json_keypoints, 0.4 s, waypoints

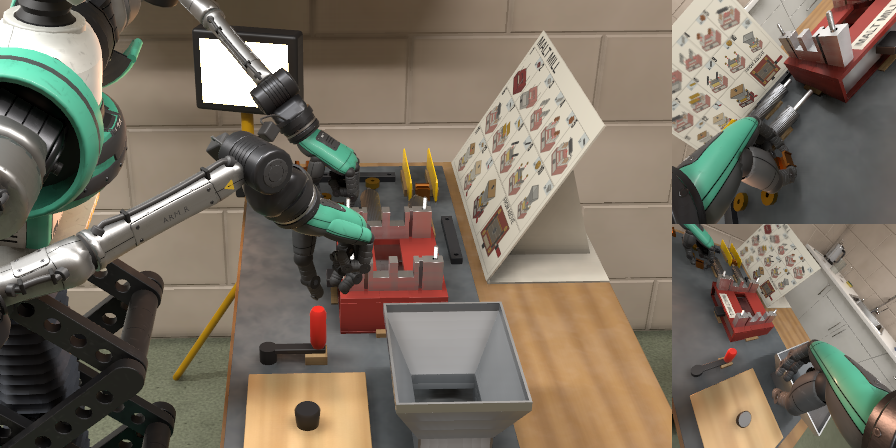R 415 -270 203, 0 0 -100, 82 57 0, 18, tips 15 31 124, 23 63 125, 6 64 125, -10 40 66, -21 39 60. L 438 232 33, -1 0 -100, -96 26 1, 11, tips 15 -28 124, 15 -65 126, 7 -44 74, -10 -40 66, -22 -40 59. Base. Camera 385 -1299 858, 3 87 -49, 100 -4 0
{"right": {"points": [414.9, -269.7, 323.0, 399.0, -280.3, 203.0, 430.1, -258.9, 202.9], "thumb": [15.2, 30.8, 124.3], "index": [23.4, 63.4, 125.0], "middle": [5.7, 63.7, 125.0], "ring": [-10.1, 40.2, 65.9], "little": [-21.1, 38.8, 59.5]}, "left": {"points": [439.0, 232.6, 152.9, 422.8, 236.4, 33.0, 453.0, 228.1, 32.8], "thumb": [15.1, -28.1, 124.3], "index": [15.0, -65.4, 125.6], "middle": [6.6, -43.5, 74.1], "ring": [-9.7, -40.5, 65.6], "little": [-21.7, -39.6, 59.2]}, "base": [0.0, 0.0, 0.000]}

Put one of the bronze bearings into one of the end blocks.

{"right": {"points": [414.6, -270.3, 323.6, 398.5, -281.1, 203.7, 430.0, -259.4, 203.6], "thumb": [15.2, 31.3, 124.3], "middle": [6.3, 64.1, 125.1], "ring": [-10.3, 39.9, 65.0], "little": [-21.6, 38.7, 59.9]}, "left": {"points": [438.1, 232.3, 153.4, 427.4, 234.5, 33.5, 446.7, 229.2, 33.3], "thumb": [16.5, -45.1, 119.6], "index": [17.9, -47.1, 119.8], "middle": [6.6, -43.5, 71.1], "ring": [-9.7, -40.5, 62.6], "little": [-20.7, -39.6, 57.2]}, "base": [0.3, -0.1, 0.000]}
